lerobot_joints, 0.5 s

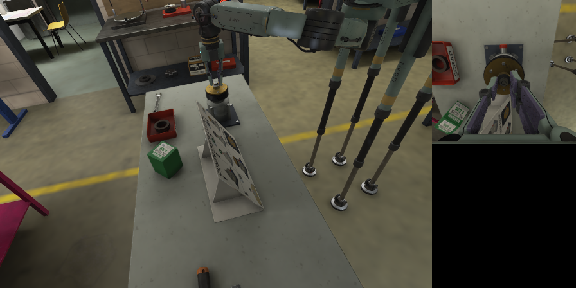R joints -32 109 87 93 71 92 41, 736 -146 190, 1 0 -100, -98 21 -1, 23. Torso joints 618. Base. Camera 984 651 638, -18 -70 -69, -93 35 -11
{"j1.pos": -32.3, "j2.pos": 108.9, "j3.pos": 87.0, "j4.pos": 92.6, "j5.pos": 71.3, "j6.pos": 91.9, "j7.pos": 41.2, "grip.pos": 20, "t1.pos": 618.0, "forward.pos": 0.0, "left.pos": 0.0, "turn_left.pos": 0.0}

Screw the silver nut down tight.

{"j1.pos": -32.0, "j2.pos": 109.7, "j3.pos": 88.1, "j4.pos": 91.7, "j5.pos": 70.3, "j6.pos": 91.3, "j7.pos": -21.4, "grip.pos": 20, "t1.pos": 618.5, "forward.pos": 0.0, "left.pos": 0.0, "turn_left.pos": 0.0}
